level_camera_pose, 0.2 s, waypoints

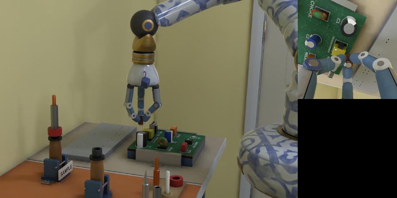R -12 360 1255, -1 100 0, -91 -1 42, 8, tips 0 -10 145, 11 7 145, -11 7 145. Base. Camera 455, 1 24 97, 100 -2 0
R497590564499600500409499542008t500500500i500500500m500500500 B500500500

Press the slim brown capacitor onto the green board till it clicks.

R508590565500600500400500501043t500533473i459476455m540477456
